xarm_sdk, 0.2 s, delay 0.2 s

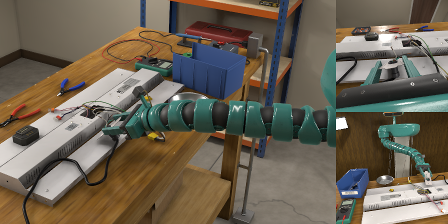R 549 610 87, 66 63 -41, 73 -66 17, 54. Camera -632 850 808, 82 -29 -49, -31 -95 3
arm.set_servo_cartesian([548.9, 610.2, 86.9, 157.7, -64.0, 68.0])
arm.set_gripper_position(421)

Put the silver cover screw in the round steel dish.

arm.set_servo_cartesian([546.0, 607.8, 95.9, 157.6, -64.0, 67.9])
arm.set_gripper_position(383)
